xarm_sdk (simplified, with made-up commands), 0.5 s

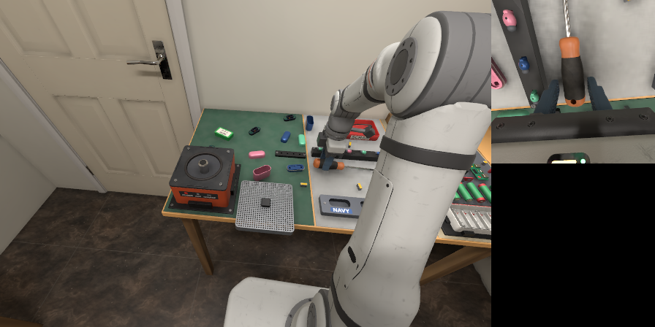R 542 -34 27, 0 0 -100, -100 -2 0, 42. Base. Head 8 48. Camera 2 161 579, 66 9 -74, 14 -99 0
arm.set_servo_cartesian([541.6, -34.5, 27.4, 180.0, -0.1, -89.0])
arm.set_gripper_position(325)
base.move(0.0, 0.0, 0.0)
head.move(8.0, 48.0)

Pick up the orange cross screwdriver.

arm.set_servo_cartesian([541.5, -33.9, 14.5, 180.1, -0.1, -89.0])
